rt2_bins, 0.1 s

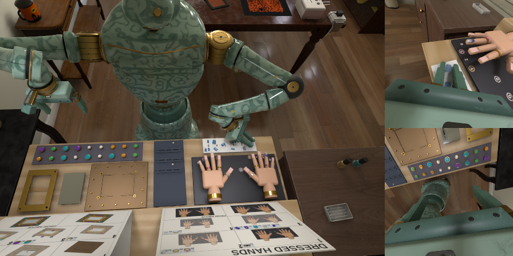R 368 -294 1045, 0 0 -100, 0 -100 0, 110. L 397 401 805, 40 74 -54, 88 -48 0, 18. Base. Camera 784 75 1682, -47 7 -88, 5 100 5

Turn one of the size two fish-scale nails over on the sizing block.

0 128 128 128 128 128 128 0 128 128 128 128 128 128 227 128 128 128
